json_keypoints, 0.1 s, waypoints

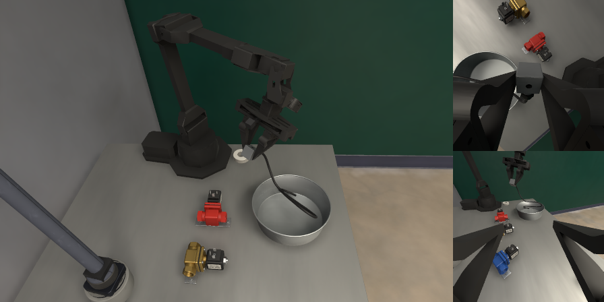R 273 -141 229, 21 95 -24, 98 -19 8, 66. L 277 297 207, -29 -25 -92, -84 53 12, 28. Camera 395 -234 698, -24 71 -66, 96 25 -8
{"right": {"points": [248.5, -254.3, 258.1, 231.2, -132.3, 225.5, 315.3, -148.8, 232.7]}, "left": {"points": [311.8, 327.6, 317.4, 256.9, 309.7, 209.5, 296.8, 284.5, 203.9]}}

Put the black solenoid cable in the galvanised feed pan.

{"right": {"points": [248.6, -254.2, 258.2, 231.4, -132.2, 225.7, 315.5, -148.7, 232.9]}, "left": {"points": [341.3, 298.0, 271.1, 280.0, 304.8, 166.5, 308.5, 282.6, 155.2]}}
